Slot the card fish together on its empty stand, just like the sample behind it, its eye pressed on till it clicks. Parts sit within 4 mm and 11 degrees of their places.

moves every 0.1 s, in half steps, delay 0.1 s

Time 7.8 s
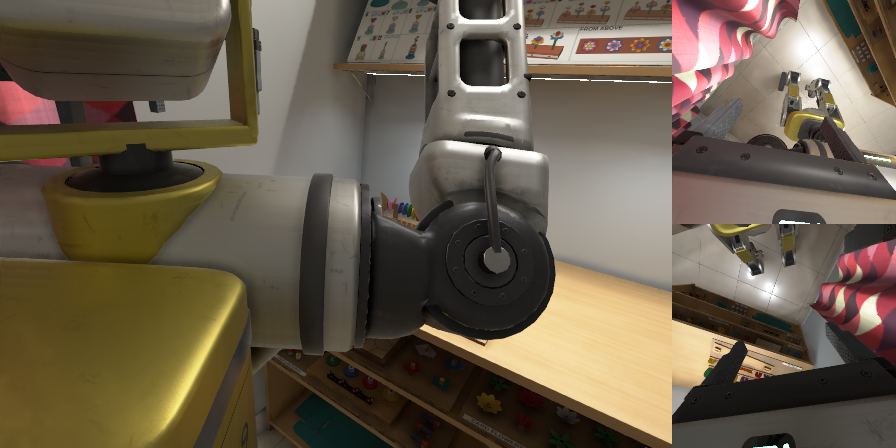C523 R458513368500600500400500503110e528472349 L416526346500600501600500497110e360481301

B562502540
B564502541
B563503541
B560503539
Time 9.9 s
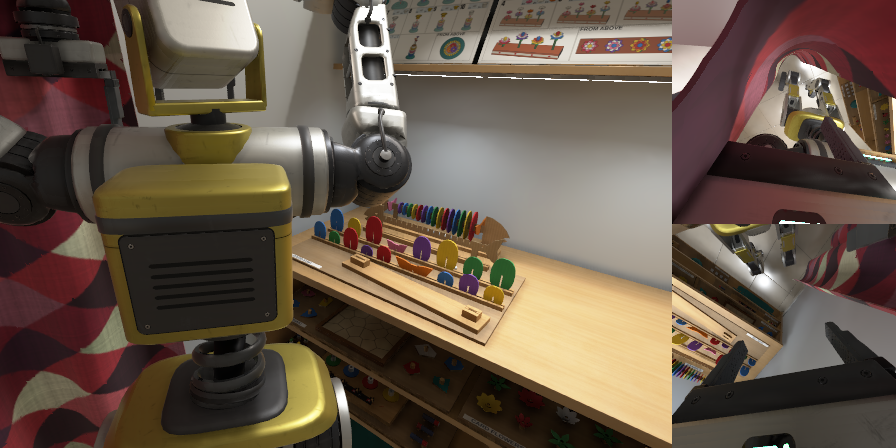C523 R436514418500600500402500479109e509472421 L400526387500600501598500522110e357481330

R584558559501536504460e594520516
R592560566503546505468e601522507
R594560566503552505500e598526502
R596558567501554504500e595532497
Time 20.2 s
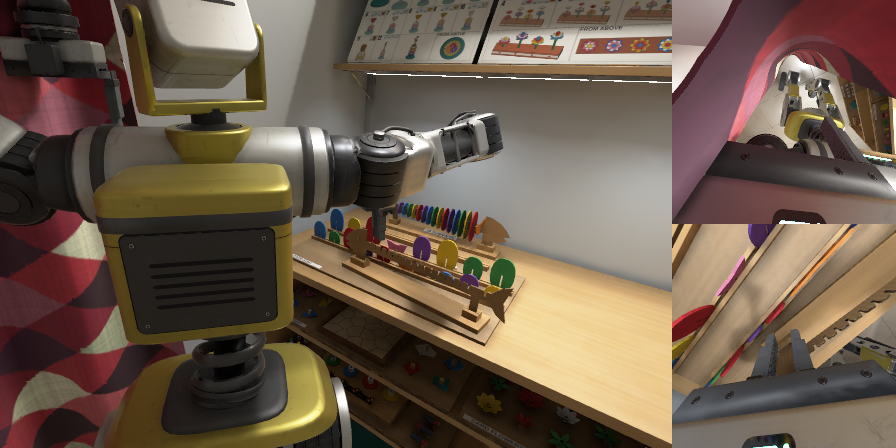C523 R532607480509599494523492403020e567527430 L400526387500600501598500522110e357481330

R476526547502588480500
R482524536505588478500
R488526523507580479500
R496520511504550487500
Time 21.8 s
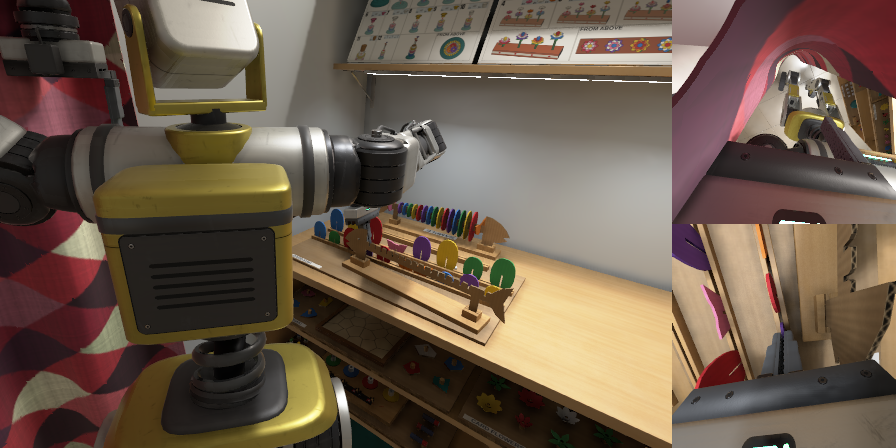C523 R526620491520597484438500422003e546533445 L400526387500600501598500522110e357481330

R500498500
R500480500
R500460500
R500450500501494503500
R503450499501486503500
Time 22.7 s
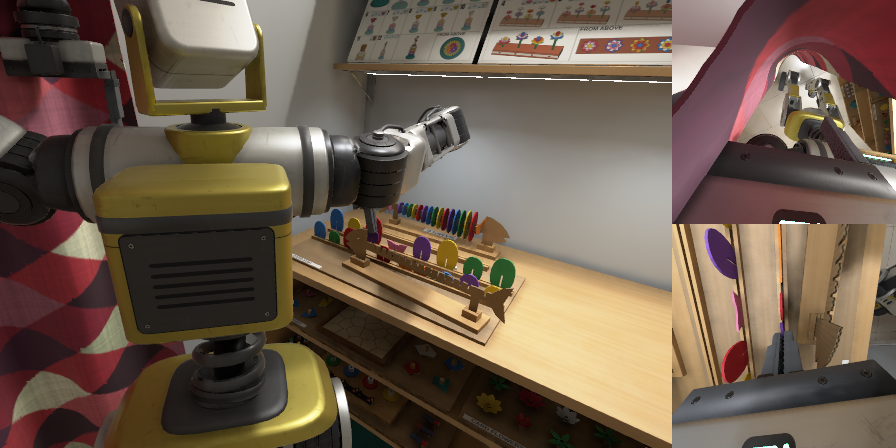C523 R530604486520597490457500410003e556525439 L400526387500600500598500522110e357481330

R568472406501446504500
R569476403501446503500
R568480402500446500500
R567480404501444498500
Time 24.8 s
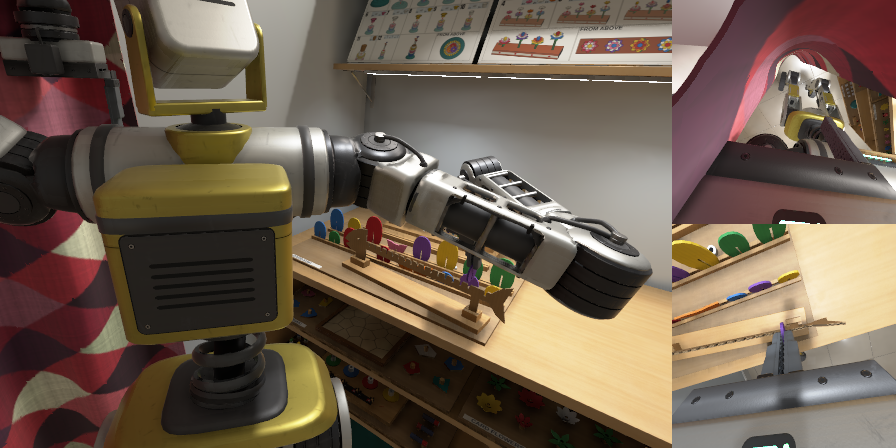C523 R577594420518597518572500430003e575551339 L400526387500600501598500522110e357481330

R499520504
R499522502e502492501
R500526500e503486499
R500526500e503484497
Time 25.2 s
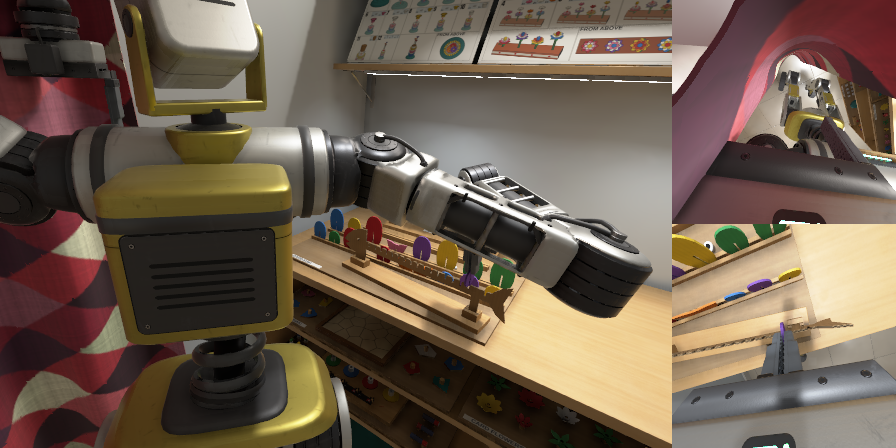C523 R577598421518597518572500430003e575550339 L400526387500600501598500522110e357481330

R500524500e503484497
R500522500e504484499
R500516500e504484499
R500512500e504486501
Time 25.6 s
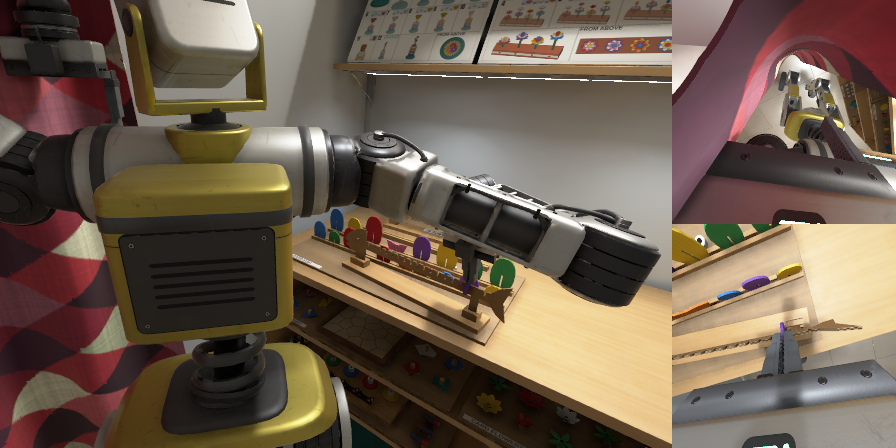C523 R577603421518597518572500430003e576547339 L400526387500600501598500522110e357481330

Re503490499
hold
hold
R500502500500500500500
hold
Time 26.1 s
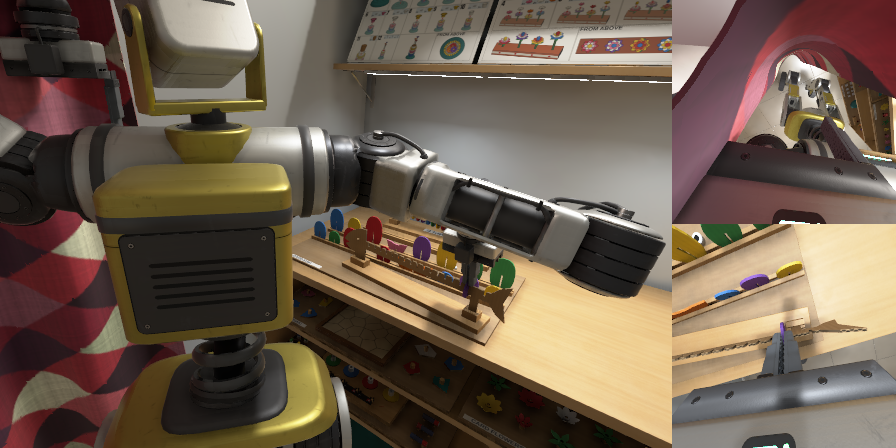C523 R577605421518597518572500430003e577545339 L400526387500600501598500522110e357481330

R500502500500500500510
R500502500500500500506
R500498500
R500482500
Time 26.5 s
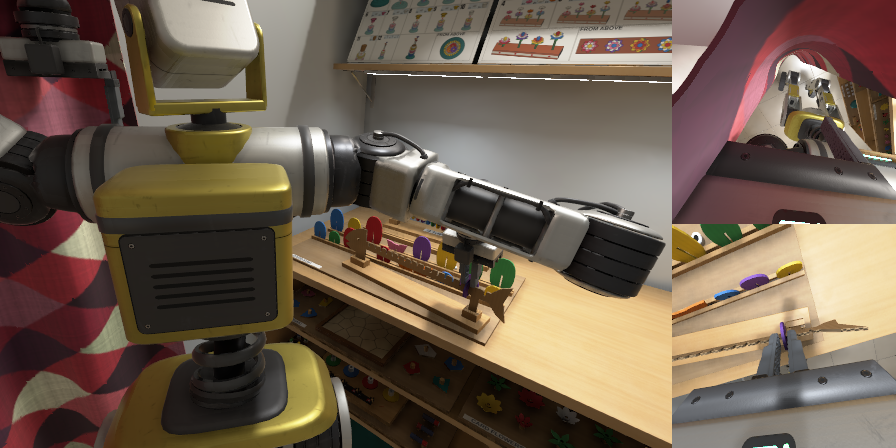C523 R577605421518597519572500430012e577545339 L400526387500600501598500522110e357481330

R499468502499504502500
R498472514501524509500
R497486528502548513511
R499502550500568519500e532520571
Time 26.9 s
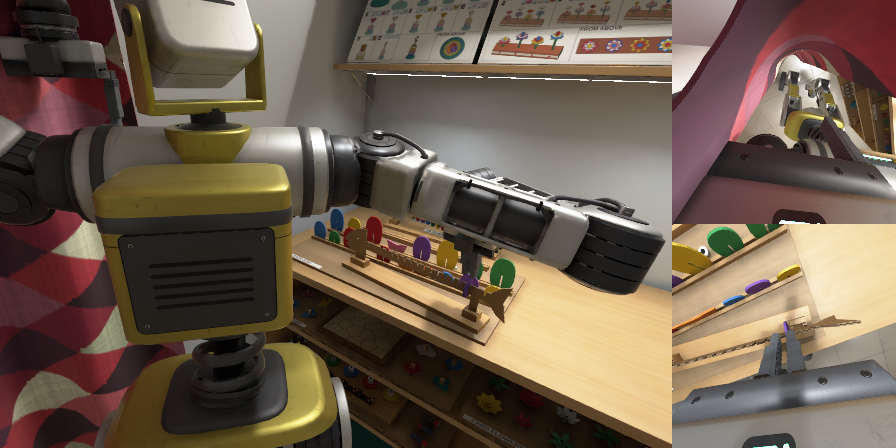C523 R577600422517597518566502425009e578544341 L400526387500600501598500522110e357481330

R497512568501582523500e535518593
R496522577500588521500e532508601
R496530577498590518500e526496601
R496536577496590518500e519488603
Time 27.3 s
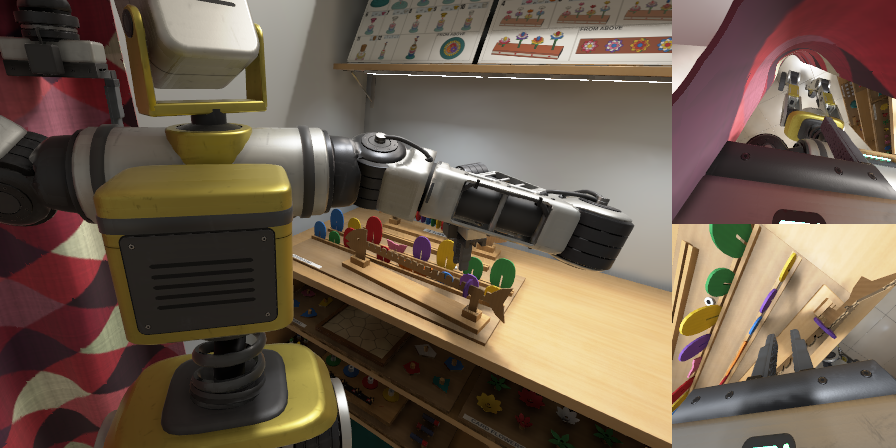C523 R576603437509599509505508400020e585547359 L400526387500600501598500522110e357481330

R497538573495588515500e513480597
R499540556494578513500e508466580
R498538537495562509500e504456566
R499530516497534503500e501472536
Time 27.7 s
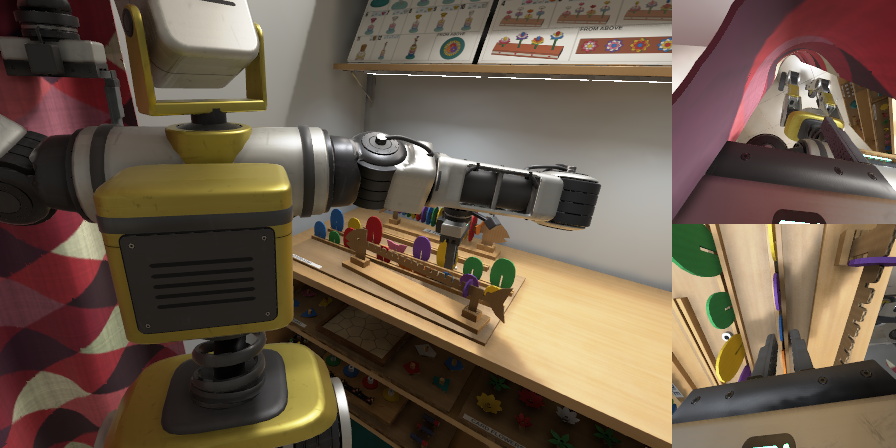C523 R575612451501600501446501416020e588542380 L400526387500600501598500522110e357481330

R498518506499512502500e500490513
R500508500e500498500
Re501498498
hold
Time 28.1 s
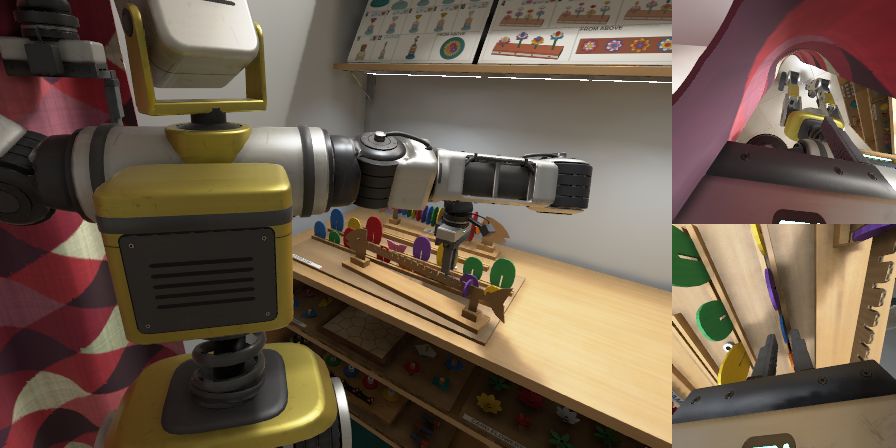C523 R575615453500600500437500422020e588538385 L400526387500600501598500522110e357481330

hold
R498510499
R499520497
R501520498
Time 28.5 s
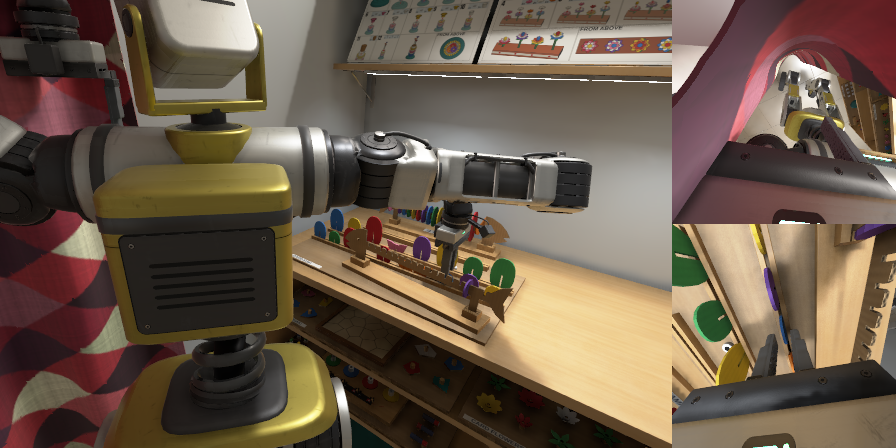C523 R575617452500600500438500422020e588538385 L400526387500600501598500522110e357481330

R500512500500500500480
R500506500e501494504
Re501492504
hold
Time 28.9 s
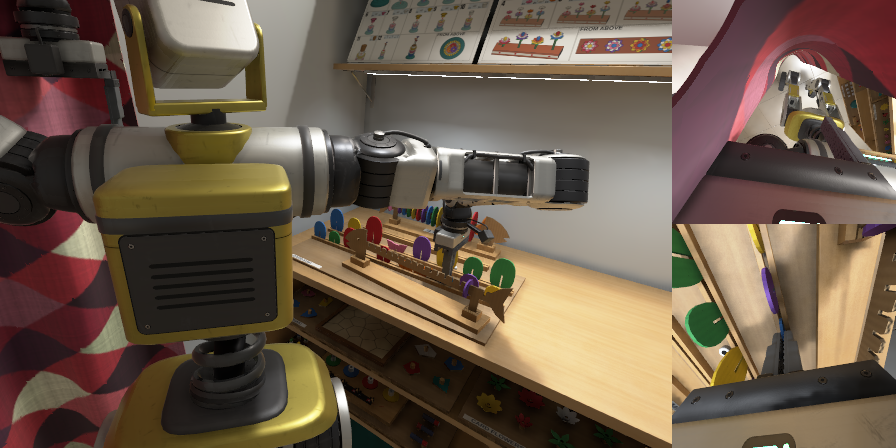C523 R575619452500600500438500422003e588537387 L400526387500600501598500522110e357481330

R500498500
R500478500
R501452498500496500500
R500442487500474500500
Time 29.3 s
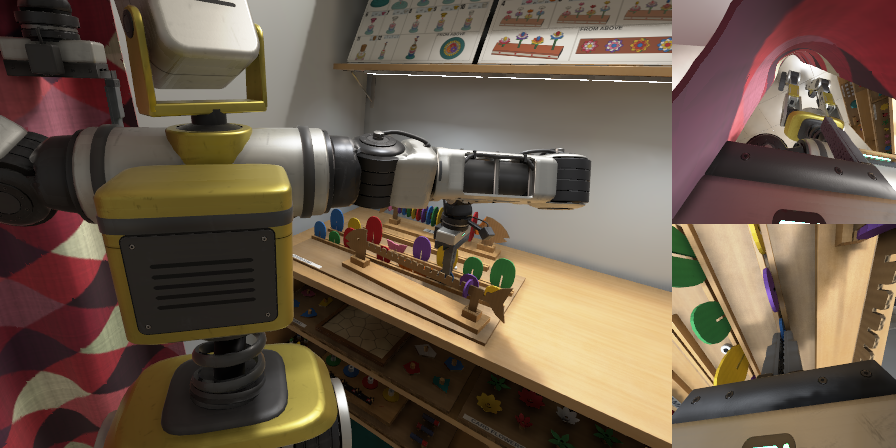C523 R575616452500600500438500422003e588537386 L400526387500600500598500522110e357481330

R498442474500450500500
R498446455500430500500e500514441
R497448438500418500500e496520427
R497452432500412500500
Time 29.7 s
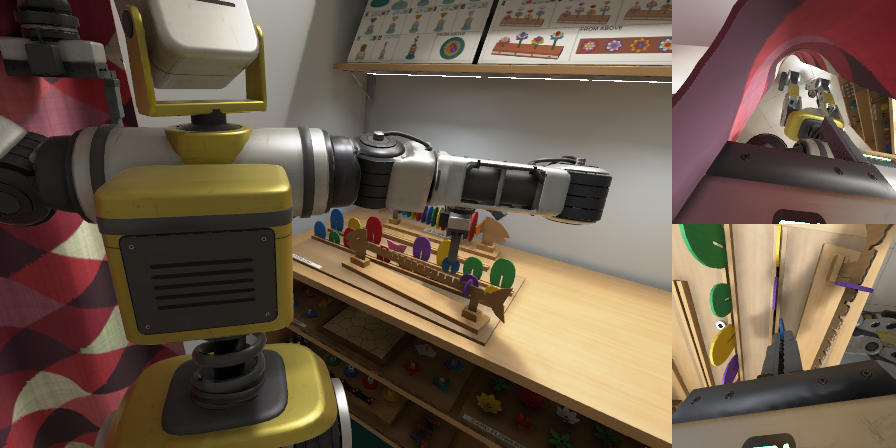C523 R575605447500600500467500406003e588539377 L400526387500600500598500522110e357481330

R495456431498410499500
R495462431498410499500e486506432
R496468434500412500500e482508431
R498478449499422502500e485504449
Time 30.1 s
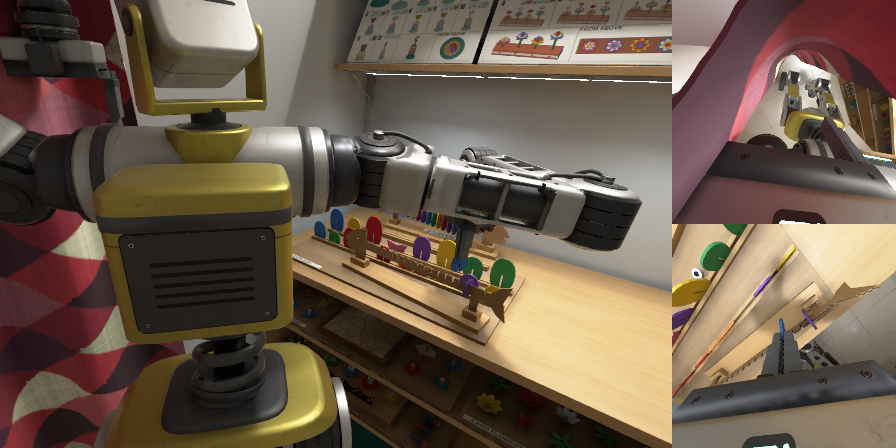C523 R574595432500600500533500406003e586541360 L400526387500600500598500522110e357481330

R498488466498438499500e490502467
R499500483498464499500e495498484
R499510496e499498497
R500514500
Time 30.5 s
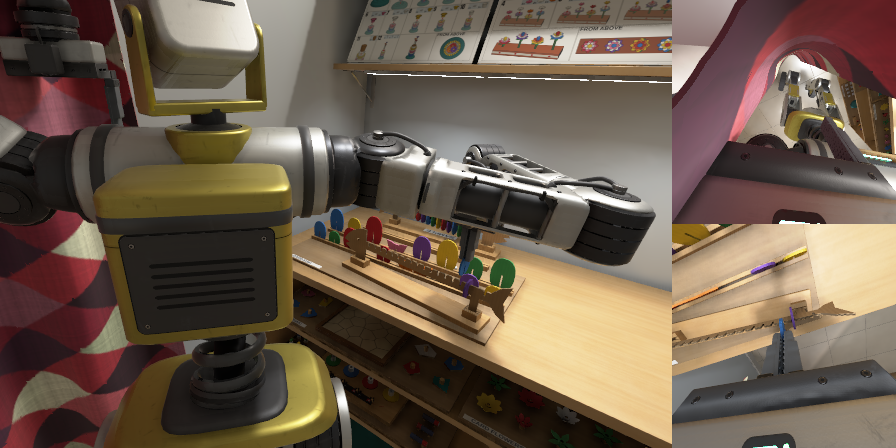C523 R573592423500600500571500430003e583541352 L400526387500600500598500522110e357481330

R499510502
R500504500
hold
hold
R499508502
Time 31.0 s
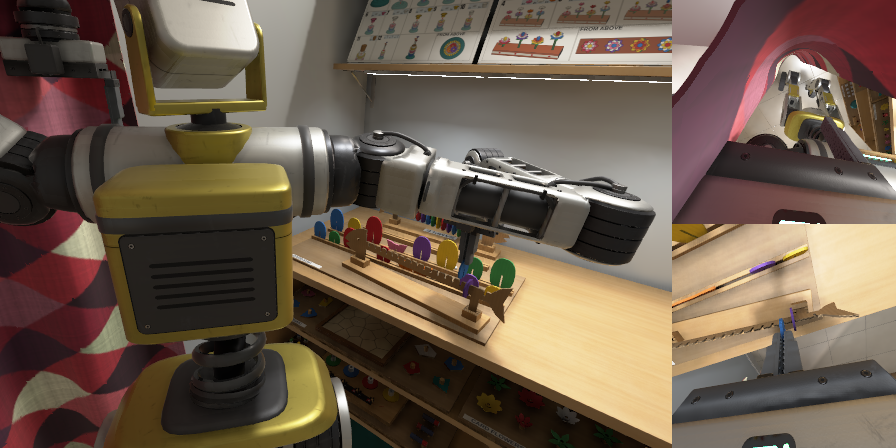C523 R573594423500600500571500430003e583541352 L400526387500600501598500522110e357481330

R499516504
R499520502
R500524500
R500528500
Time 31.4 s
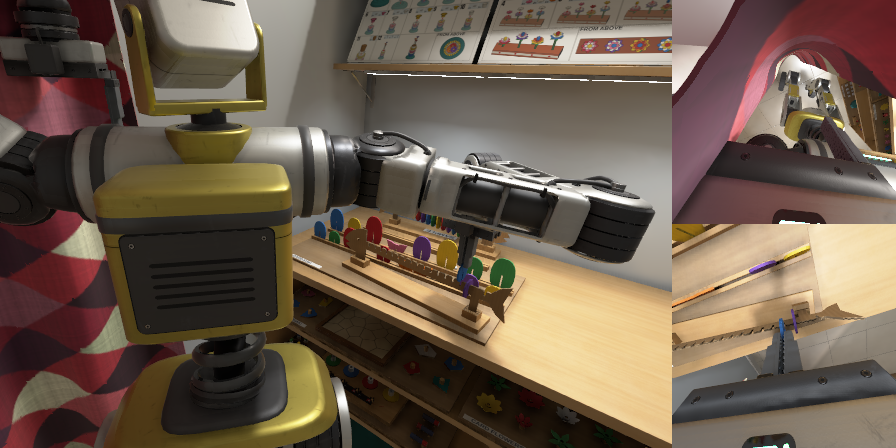C523 R573597424500600500571500430003e584541353 L400526387500600501598500522110e357481330

R501530503
R500526500e500506500
R500522500
R500516500
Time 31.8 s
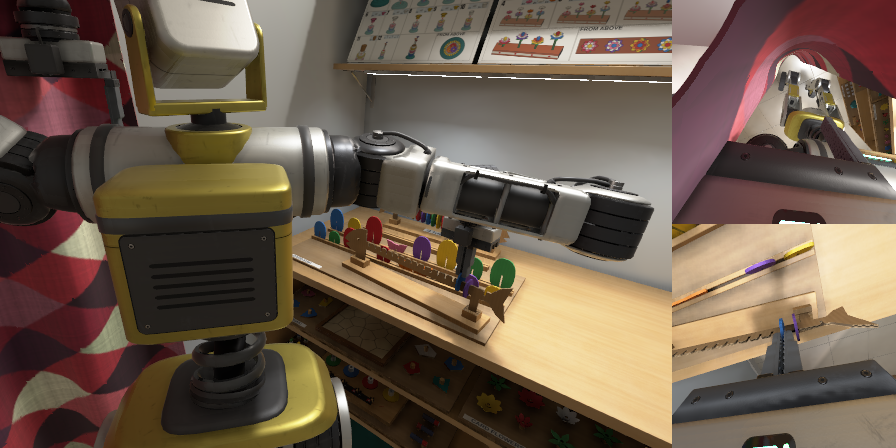C523 R573603424500600500571500430003e584541353 L400526387500600501598500522110e357481330

R500510500
R500506500
hold
hold
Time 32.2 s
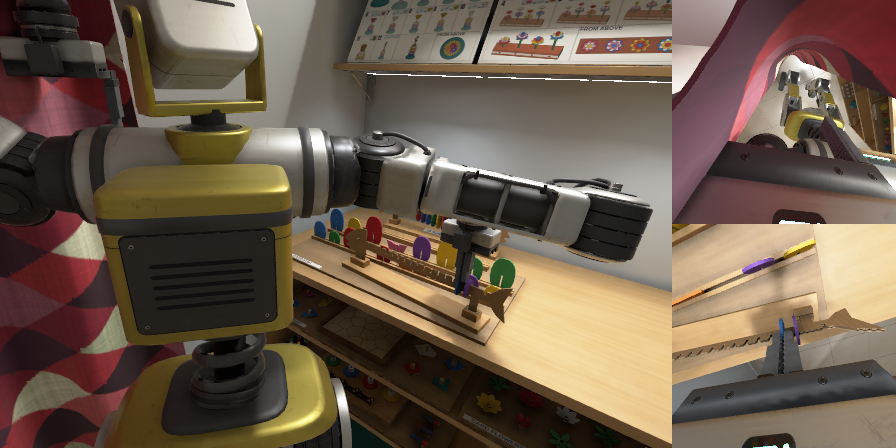C523 R573605424500600500571500430003e584541353 L400526387500600501598500522110e357481330

R500504500500500500510
R500504500500500500506
hold
hold
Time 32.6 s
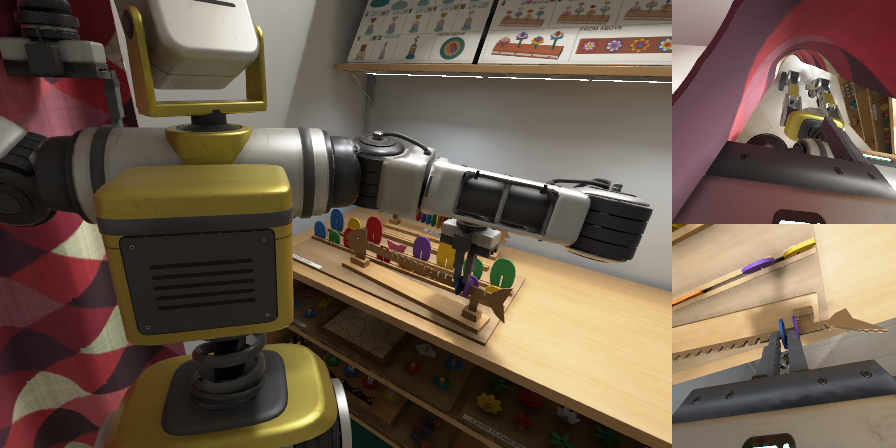C523 R573605424500600500571500430012e584541353 L400526387500600501598500522110e357481330

R500496500
R500482500
R497468503
R487464515500504500500
